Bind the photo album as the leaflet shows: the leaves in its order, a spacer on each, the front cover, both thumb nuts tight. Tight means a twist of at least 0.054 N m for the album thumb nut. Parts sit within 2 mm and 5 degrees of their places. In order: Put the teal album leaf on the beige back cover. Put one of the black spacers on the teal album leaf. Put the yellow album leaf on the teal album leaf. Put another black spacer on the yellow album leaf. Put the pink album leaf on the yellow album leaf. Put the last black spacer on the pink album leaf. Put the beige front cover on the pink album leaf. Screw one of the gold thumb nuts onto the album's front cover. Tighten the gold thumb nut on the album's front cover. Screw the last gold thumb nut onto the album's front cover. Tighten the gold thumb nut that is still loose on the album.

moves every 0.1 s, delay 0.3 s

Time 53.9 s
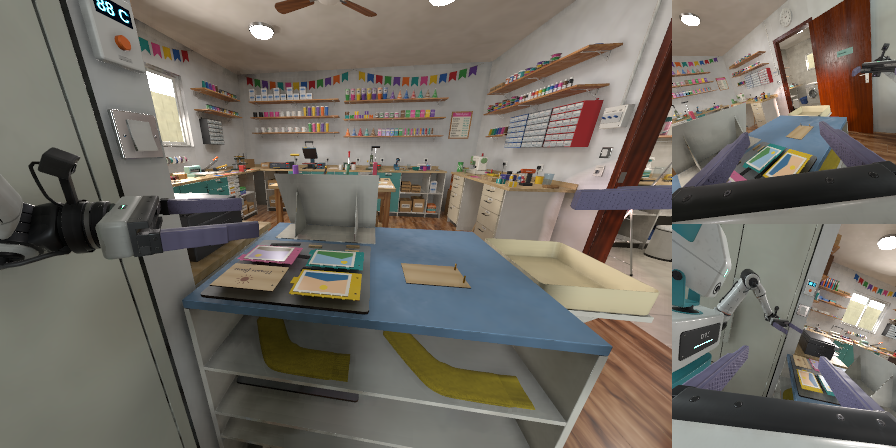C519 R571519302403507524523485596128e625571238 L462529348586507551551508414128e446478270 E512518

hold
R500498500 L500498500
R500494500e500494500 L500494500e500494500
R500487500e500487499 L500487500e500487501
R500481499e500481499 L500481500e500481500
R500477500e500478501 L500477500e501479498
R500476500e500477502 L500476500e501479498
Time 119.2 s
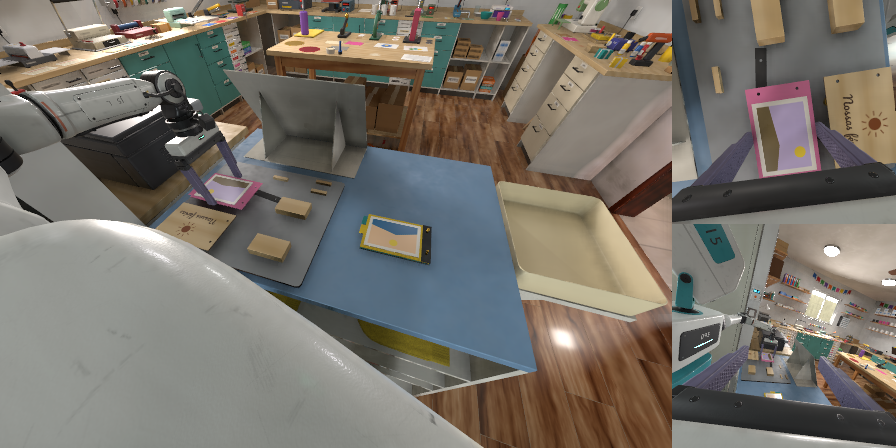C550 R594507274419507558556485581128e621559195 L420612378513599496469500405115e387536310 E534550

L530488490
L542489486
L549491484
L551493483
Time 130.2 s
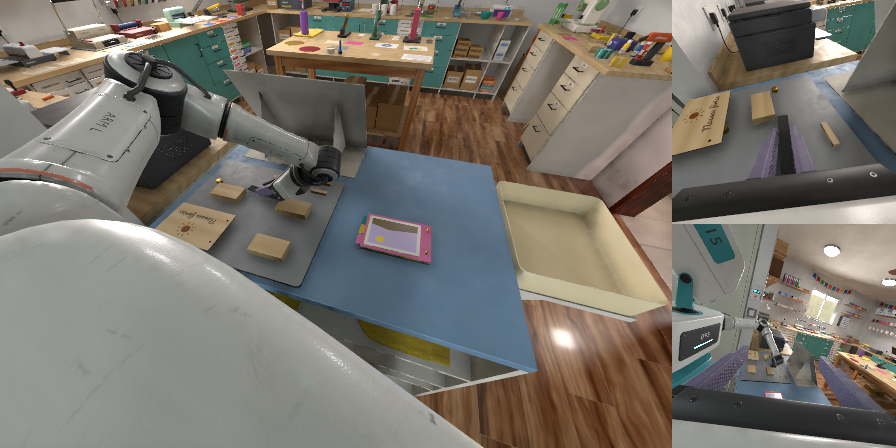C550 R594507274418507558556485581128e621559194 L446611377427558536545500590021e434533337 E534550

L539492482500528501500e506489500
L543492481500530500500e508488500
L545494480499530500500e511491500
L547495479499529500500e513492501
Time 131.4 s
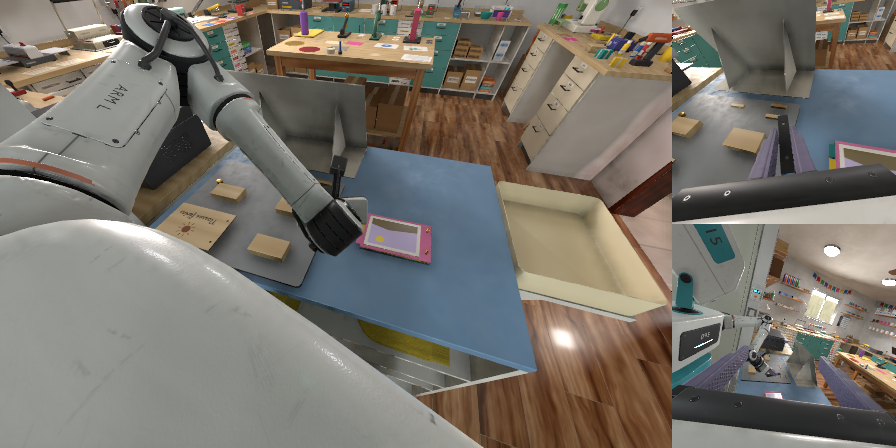C550 R594507274418507557556485581128e621559195 L502600352501557582600500498021e452522337 E534550

L550507477500511499500e541507491
L549508478500509499500
L545508480499506499500
L538508482499505500500
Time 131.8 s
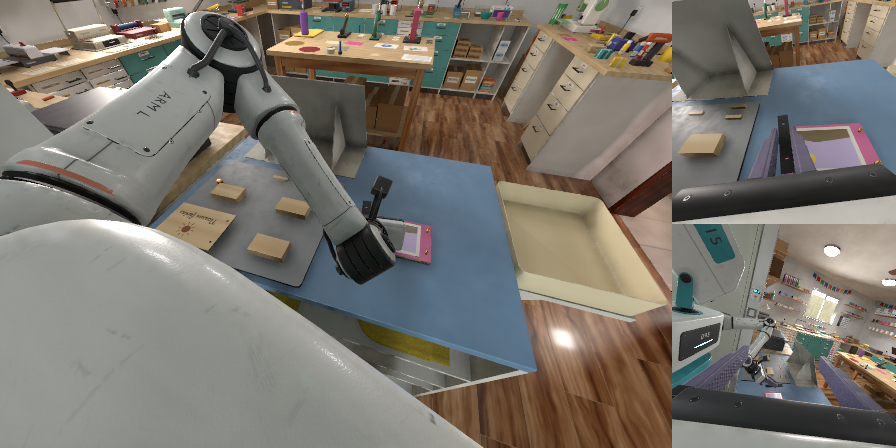C550 R594507274419507558556485581128e621559194 L524603341517558580598501479021e469524334 E534550

L528506487
L519504491500502499500
L509502496
L503500499500501500500
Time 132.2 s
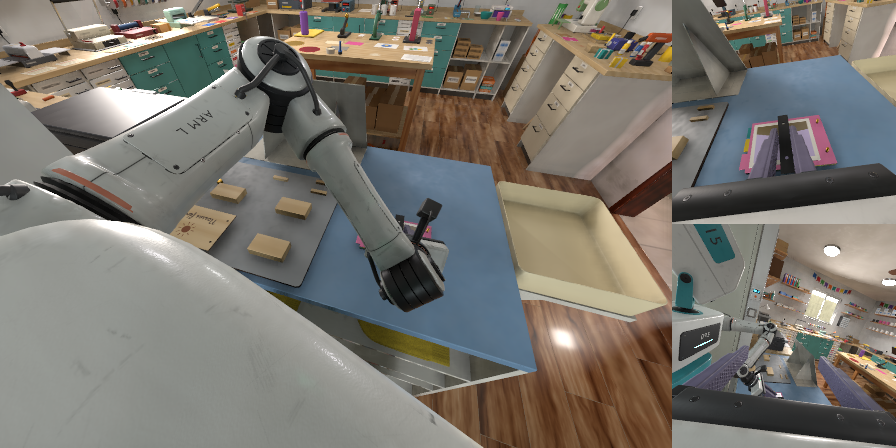C550 R594507274419507558556485581128e621559194 L541606334523558578596501472021e482529329 E534550

hold
hold
L507502501e505500497
L515503502e510501494
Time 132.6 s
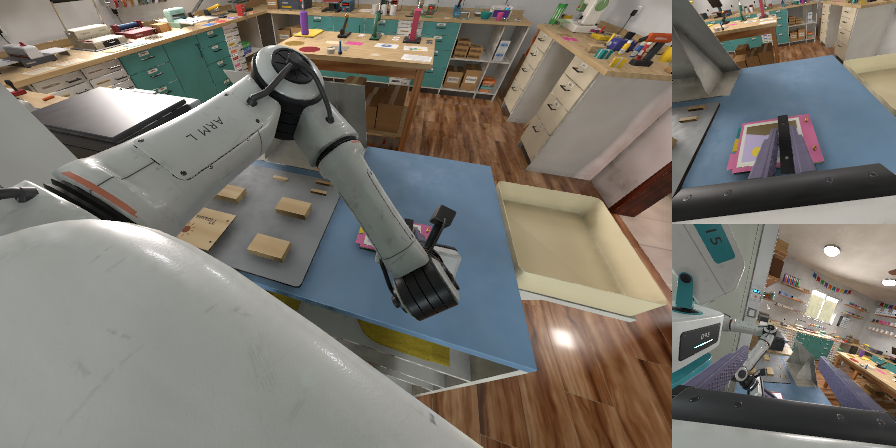C550 R594507274419507558556485581128e621559194 L543606332524558578596500471021e484530328 E534550

L523504502e514504492
L528505502501500500500e516506491
L525505501e515507491
L519505501500500499500e511506493
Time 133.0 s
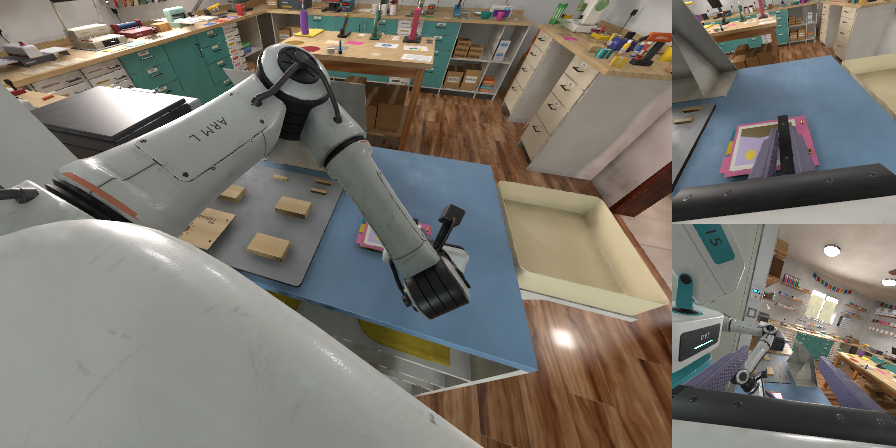C550 R594506274418507558556485581128e621558195 L549607333523558578596500471021e488530326 E534550

L510506501
L503506500
L500505500
L499502500
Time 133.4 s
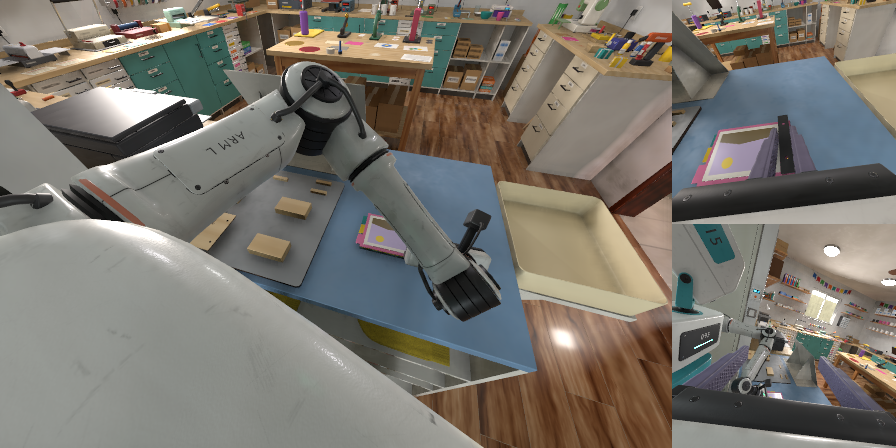C550 R594507274418507558556485581128e621559195 L558610334523557579596500472021e492533323 E534550

hold
L501500499
L501500500
L501501501
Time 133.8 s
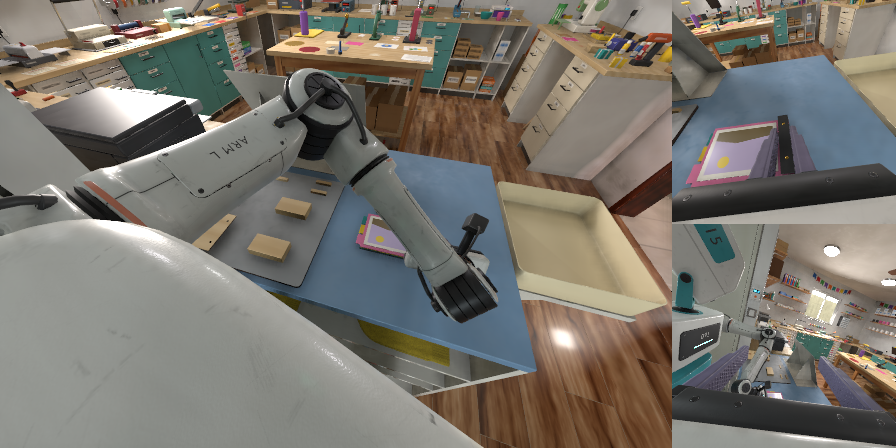C550 R594507274419507558556485581128e621559194 L558611333524557578596500471021e493534323 E534550

L500504501
L498506500
L499505499
L501503499
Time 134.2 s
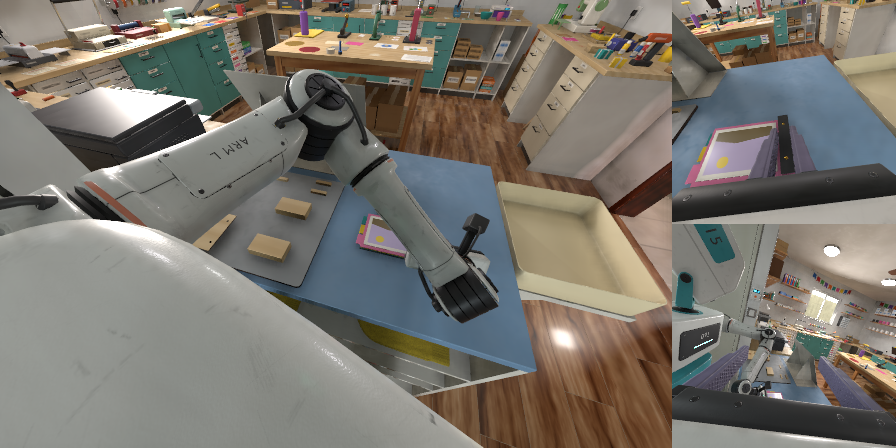C550 R594507274419507558556485581128e621559194 L558612334523557579596500471021e493535323 E534550

hold
L501501501
hold
L499500500
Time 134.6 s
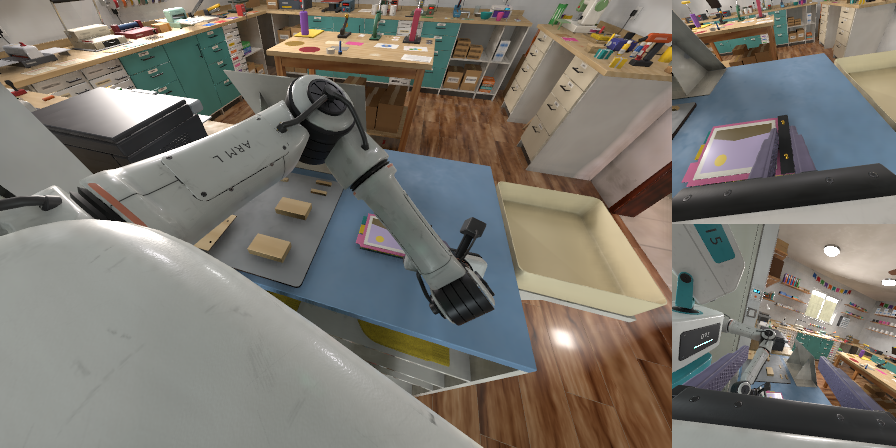C550 R594507274419507558556485581128e621559194 L558613333524557579596500471021e493536323 E534550

hold
hold
hold
L501500503497499502500
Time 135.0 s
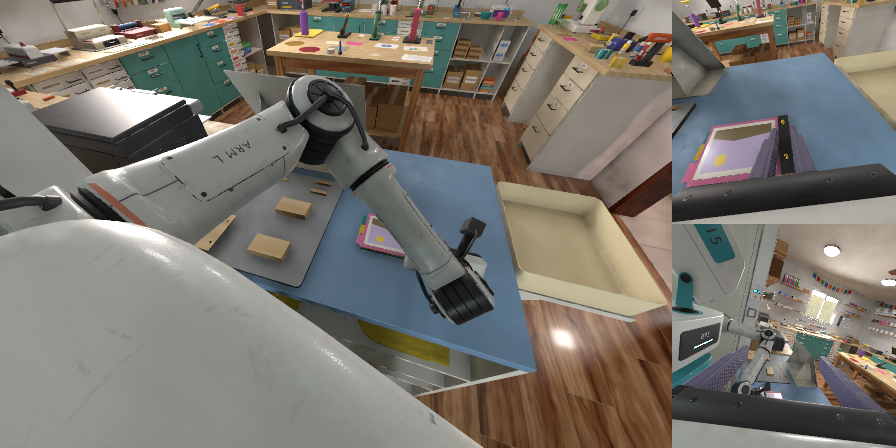C550 R594507274419507558556485581128e621559194 L558614333524557578596500471021e493536323 E534550

L502500505495499503500
L501500504
L498501501499500500500
L499501498
L501501498
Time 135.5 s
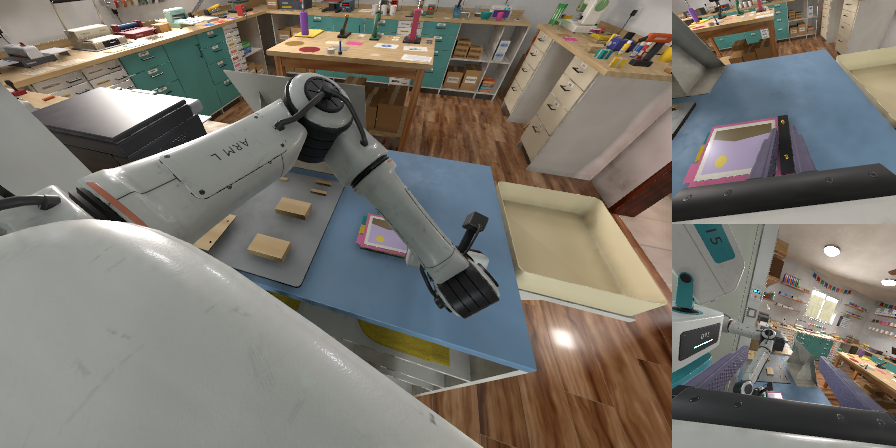C550 R594507274419507558556485581128e621559194 L558614335521561577596501472021e492535323 E534550

L502501499
L501500501
hold
L500500500
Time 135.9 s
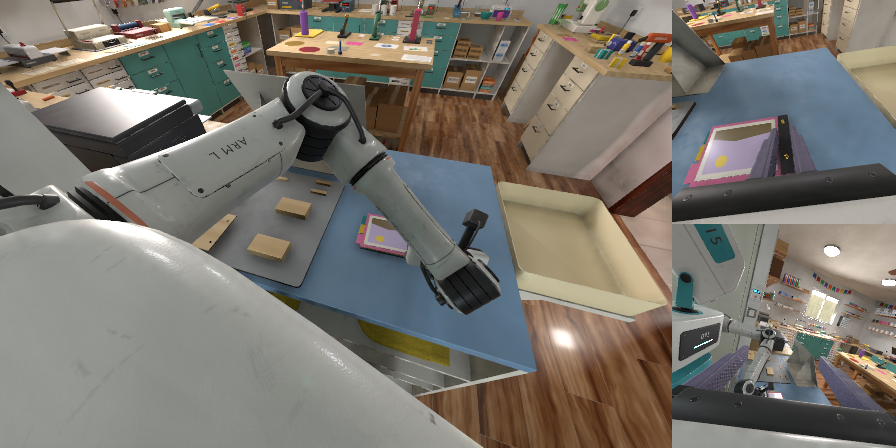C550 R594507274419507558556485581128e621559194 L558614334521561576596501472021e492535323 E534550

hold
hold
L499500500500500500514
L499500500500500500511
hold
